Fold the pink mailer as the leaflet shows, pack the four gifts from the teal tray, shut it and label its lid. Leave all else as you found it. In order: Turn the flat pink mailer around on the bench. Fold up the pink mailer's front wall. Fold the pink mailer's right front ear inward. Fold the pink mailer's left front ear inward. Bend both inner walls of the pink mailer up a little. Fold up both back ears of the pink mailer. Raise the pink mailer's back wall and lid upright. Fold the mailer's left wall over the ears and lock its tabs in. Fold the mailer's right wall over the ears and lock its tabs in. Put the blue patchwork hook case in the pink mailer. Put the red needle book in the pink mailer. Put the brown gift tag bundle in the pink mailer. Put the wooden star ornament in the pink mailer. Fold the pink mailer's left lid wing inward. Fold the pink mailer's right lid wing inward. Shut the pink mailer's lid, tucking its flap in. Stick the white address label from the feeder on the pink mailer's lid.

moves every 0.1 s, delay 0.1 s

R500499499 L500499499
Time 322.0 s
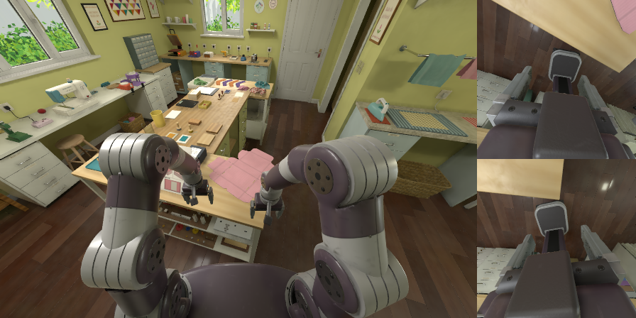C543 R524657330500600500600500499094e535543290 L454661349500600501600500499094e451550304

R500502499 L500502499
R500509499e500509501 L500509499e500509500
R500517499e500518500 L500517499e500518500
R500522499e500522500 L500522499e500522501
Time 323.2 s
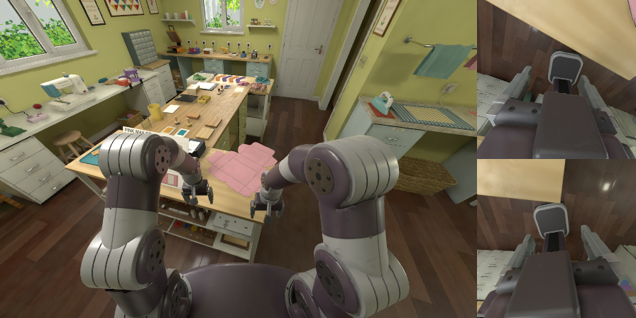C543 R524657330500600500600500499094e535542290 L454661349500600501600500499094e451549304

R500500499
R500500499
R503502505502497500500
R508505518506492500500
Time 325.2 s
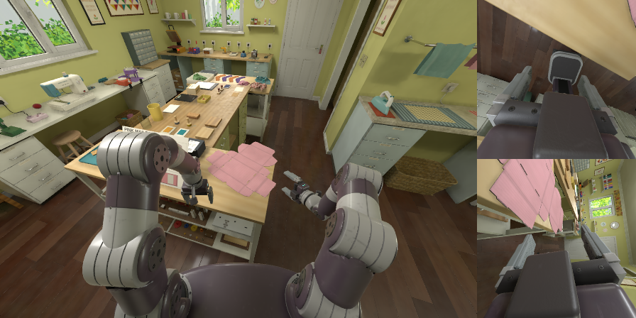C543 R558666381454523586496403524094e574584316 L454660349500600501600500499094e451549304

R502495491510497498500
hold
R499498499
hold
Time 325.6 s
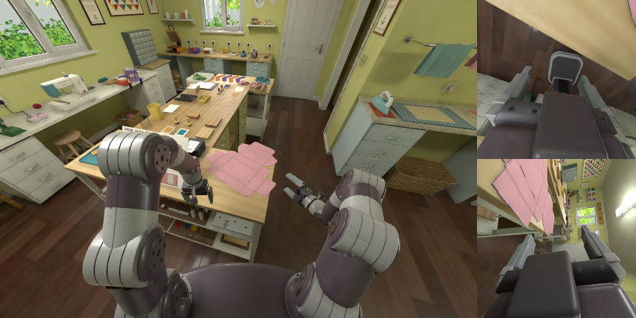C544 R559665378451514586493401512094e579589315 L454660349500600501600500499094e451549304

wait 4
R499498498
hold
hold
hold
R499517505500499500460
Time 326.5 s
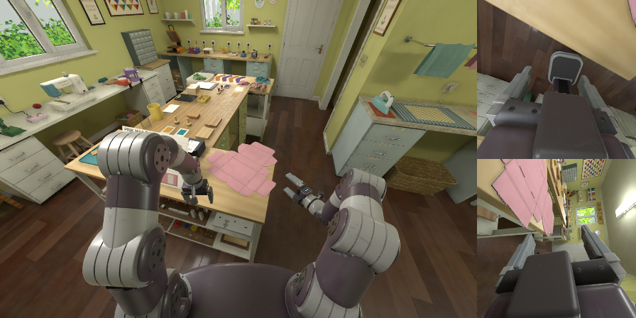C544 R558664378451514586493401512094e579589314 L454660349500600501600500499094e451549304

R498535510500499500460
R497540513500499500460
R495538515500499500484
R491530517
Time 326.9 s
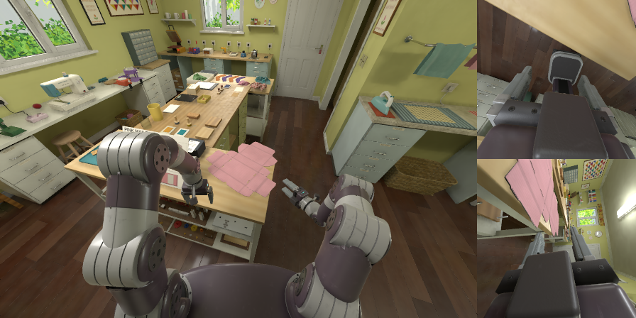C544 R558676382449514585493401512049e579601319 L454660349500600501600500499094e451549304

R488520519
R488511517
R491506513500500500500
R495502507
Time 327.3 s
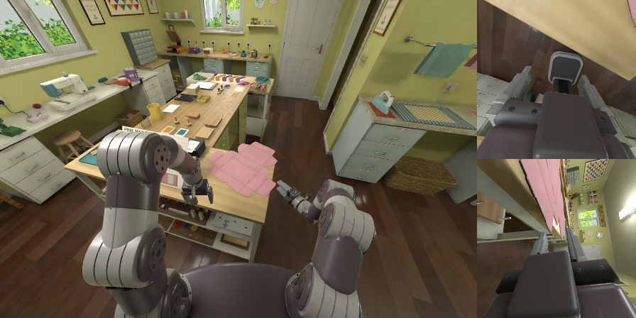C544 R553687390449514585493401512040e575612324 L454660349500600501600500499094e451549304

R498500501
hold
hold
R492503504
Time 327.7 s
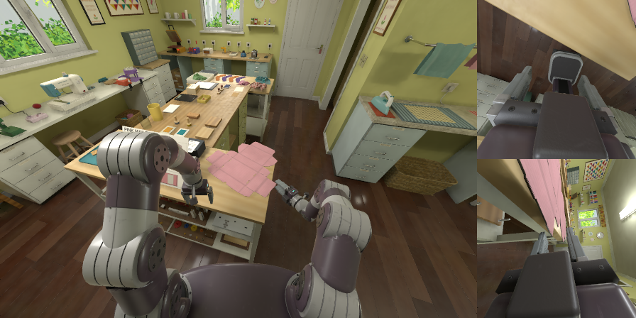C544 R552688392449514585493401512040e574613325 L454660349500600501600500499094e451549304

R486508508
R490506506
hold
hold
